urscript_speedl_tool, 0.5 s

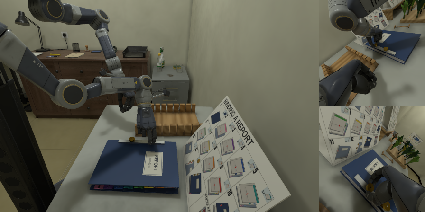R -33 499 626, 1 100 0, 19 0 -98, 21, tips 15 27 124, 24 63 125, 6 63 125, -10 43 56, -22 42 50. L -179 462 810, -20 96 -22, -87 -7 49, 0, tips 15 -42 124, 22 -51 126, 4 -49 125, -12 -51 122, -28 -53 109. Base. Camera 561, 0 48 88, 100 -1 0

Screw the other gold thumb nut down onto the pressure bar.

speedl(in_tool([0.000, 0.001, 0.001, 0.01, 0.00, -1.38]), a=5) # right
rq_move(143) # right
set_thumb([0.000, -0.020, 0.000]) # right
set_index([0.000, 0.021, 0.002]) # right
set_middle([0.000, 0.026, 0.000]) # right
set_ring([0.000, -0.004, 0.011]) # right
set_little([0.001, -0.005, 0.010]) # right
speedl(in_tool([0.000, 0.000, 0.000, 0.00, 0.00, 0.00]), a=5) # left
rq_move(254) # left
set_thumb([0.000, 0.000, 0.000]) # left
set_index([0.000, 0.000, 0.000]) # left
set_middle([0.000, 0.000, 0.000]) # left
set_ring([0.000, 0.000, 0.000]) # left
set_little([0.000, 0.000, 0.000]) # left
set_base([0.000, 0.000, 0.000])
